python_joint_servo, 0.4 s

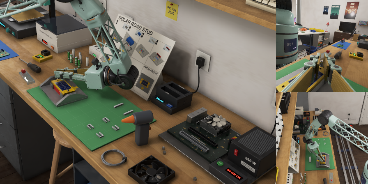R joints 35 65 88 26 103 12, 568 -203 88, -49 85 -18, 87 50 -1, 9. Torso joints 155. Base. Camera -215 -1616 977, 57 63 -52, 76 -65 5
arm.servo_j([0.610, 1.143, 1.540, 0.446, 1.802, 0.202])
arm.gripper.move(0.009)
torso.move(0.155)
base.move(0.000, 0.000, 0.000)

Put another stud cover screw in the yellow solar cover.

arm.servo_j([0.608, 1.149, 1.534, 0.439, 1.798, 0.191])
arm.gripper.move(0.000)
